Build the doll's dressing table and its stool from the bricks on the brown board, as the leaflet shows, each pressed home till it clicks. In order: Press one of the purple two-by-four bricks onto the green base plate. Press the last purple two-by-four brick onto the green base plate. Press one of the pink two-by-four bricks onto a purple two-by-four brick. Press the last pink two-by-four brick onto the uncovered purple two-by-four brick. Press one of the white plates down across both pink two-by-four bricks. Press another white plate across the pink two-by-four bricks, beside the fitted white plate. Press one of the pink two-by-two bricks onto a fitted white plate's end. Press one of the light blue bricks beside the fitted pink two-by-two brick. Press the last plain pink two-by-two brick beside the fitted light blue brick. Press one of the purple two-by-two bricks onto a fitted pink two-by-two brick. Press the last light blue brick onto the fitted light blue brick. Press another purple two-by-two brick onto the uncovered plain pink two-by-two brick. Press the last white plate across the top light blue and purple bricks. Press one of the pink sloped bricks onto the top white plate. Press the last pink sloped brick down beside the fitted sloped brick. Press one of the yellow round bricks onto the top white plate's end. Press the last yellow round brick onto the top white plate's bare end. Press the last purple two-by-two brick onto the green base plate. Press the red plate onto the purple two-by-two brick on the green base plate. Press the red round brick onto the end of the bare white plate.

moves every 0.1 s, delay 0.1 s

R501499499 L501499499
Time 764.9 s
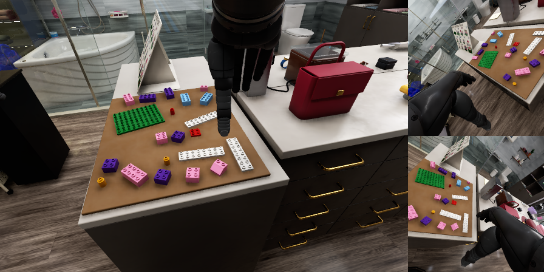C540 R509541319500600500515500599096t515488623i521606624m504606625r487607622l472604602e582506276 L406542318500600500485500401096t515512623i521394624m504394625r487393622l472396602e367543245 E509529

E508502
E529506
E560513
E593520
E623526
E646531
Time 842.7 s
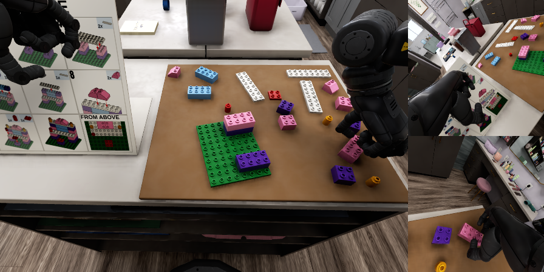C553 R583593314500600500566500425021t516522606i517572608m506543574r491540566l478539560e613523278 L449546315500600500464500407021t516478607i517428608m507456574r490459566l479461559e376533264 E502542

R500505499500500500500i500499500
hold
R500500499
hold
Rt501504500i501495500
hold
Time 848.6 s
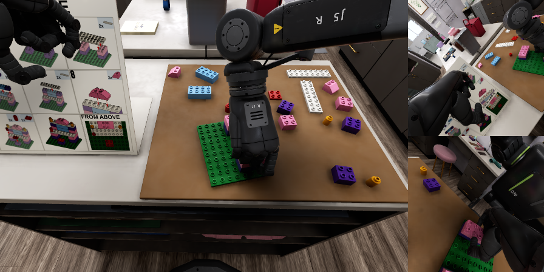C553 R526591306501600503520503402016t518526606i517568607m506545562r490543556l478542551e580516296 L449546315500600500464500407021t516478607i517428608m507456574r490459566l479461559e376533264 E502542

R501499498t500497500i500502500
R502495499t500497500
R504486502500498501500e500493496
R509477508500494501500i500501500m500499503r500499502l500499501
R520477520500485500500t499500500m500499506r500498504l501497503
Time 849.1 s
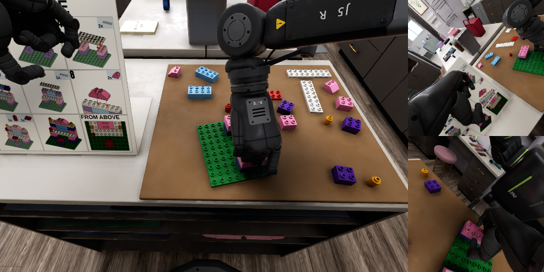C553 R527588306501600503522503402021t518522606i517571607m506545563r490543556l478542551e580515295 L449545315500600501464501407021t516478607i517428608m507456574r490459566l479461559e376533264 E502542

R532484532500477500500r500499503l501498505
R540494540499471500500m500500506r500499507l500499503
R542500543499469500500t500500501m500500506l500500502
R543504544500469499500l500500502e504510504
R542504544500469499500m500500503e503506502
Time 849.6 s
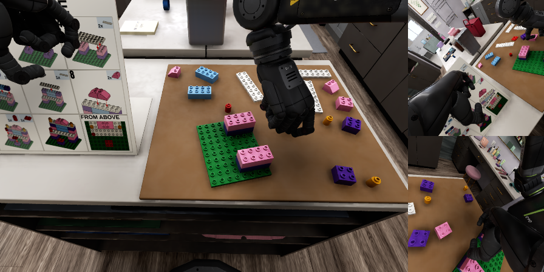C553 R542583323499600502558502419021t517522606i517571607m506544572r490541564l478539556e582517295 L449545315500600501464500407021t516478607i517428608m507456574r490459566l479461559e376533264 E502542

R542504542500469499500r500500501e498498500
R541504542500469499500l500500502e500498499
R542505543500468499500
R542504544500469499500
R541506542500470499500l501500501
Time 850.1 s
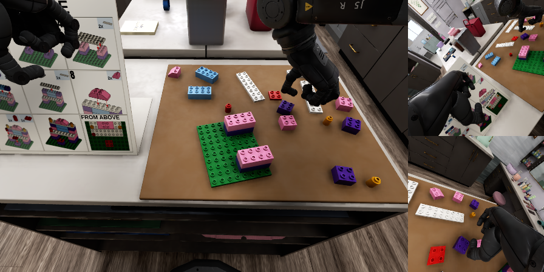C553 R561586344499600500590501457021t517522607i517571607m506544574r490541566l478539558e584518295 L449545315500600501464501407021t516478607i517428608m507456574r490459566l479461559e376533264 E502542

R538506538501473499500
R528509528501479499500
R518509518501486499500
R509506508501493500500
R504502503501497500500
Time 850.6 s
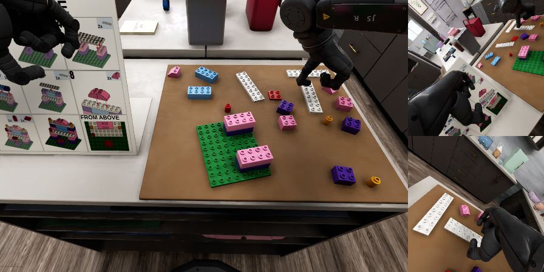C553 R574589358500600499600500491021t517522607i517571607m506544574r490541566l479539559e588522295 L449546315500600501464500407021t516478607i517428608m507456574r490459566l479461559e376533264 E502542

hold
hold
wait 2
R500505500
R500511501
R500520501
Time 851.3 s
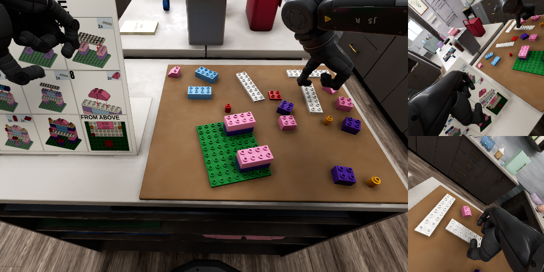C553 R575590359500600500600500492021t517522607i517571607m506544574r490541566l479539559e589522295 L449546315500600501464501407021t516478607i517428608m507456574r490459566l479461559e376533264 E502542

R501523500t500501500
R501519499t500503499i500498500
R501510499t500501500i500499501
Rt500503499i500498500
Rt500499500i500501500
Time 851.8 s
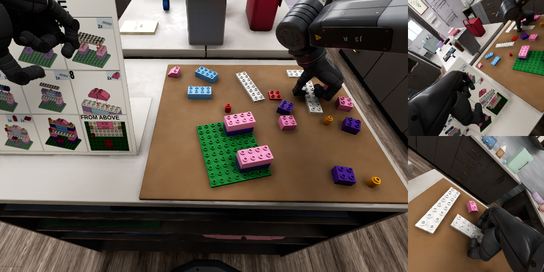C553 R575599359500600500600500492018t517524606i517570607m506544574r490541566l479539559e589527297 L449546315500600500464500407021t516478607i517428608m507456574r490459566l479461559e376533264 E502542

hold
Rt500503500i500495500
Ri500495500
hold
Rt500501500
Rt500505498i501494497m500500498r500500498l500500499
Rt501509497i502491496m500500497r500500497l500500497
